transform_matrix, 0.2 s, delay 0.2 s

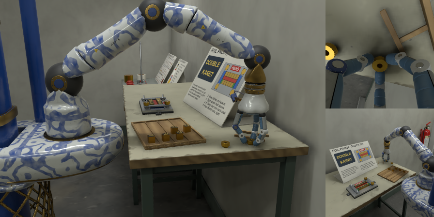R 625 -115 17, -1 0 -100, 98 -19 -1, 24, tips 0 -20 147, 17 10 147, -18 11 147. Base. Camera 236 -938 359, 13 96 -26, 99 -14 -2
matrix: 0.189 0.982 -0.010 0.625 0.982 -0.189 -0.001 -0.115 -0.003 -0.010 -1.000 0.017; gripper: 0.024; thumb: 0.000 -0.020 0.147; index: 0.017 0.010 0.147; middle: -0.018 0.011 0.147
base: 0.000 0.000 0.000

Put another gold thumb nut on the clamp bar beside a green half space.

gripper: 0.005; thumb: 0.000 -0.010 0.143; index: 0.005 0.003 0.141; middle: -0.005 0.003 0.141
